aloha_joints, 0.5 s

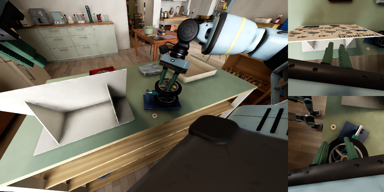R joints -11 107 52 110 126 -83 115, 433 -337 165, -5 39 -92, 99 13 0, 40. L joints 154 24 -83 99 -81 84 50, 506 24 343, 46 -25 -85, -48 -87 0, 15. Torso joints 343. Base. Camera 202 -49 428, 59 -43 -68, -59 -81 0
[2.696, 0.428, -1.450, 1.726, -1.410, 1.463, 0.869, 0.14, -0.196, 1.874, 0.913, 1.919, 2.195, -1.450, 2.007, 0.37, 0.343, 0.000, 0.000, 0.000]

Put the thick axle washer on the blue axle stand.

[2.694, 0.427, -1.451, 1.727, -1.412, 1.462, 0.870, 0.14, -0.323, 2.092, 0.858, 2.204, 1.855, -1.266, 2.259, 0.37, 0.344, 0.000, 0.000, 0.000]
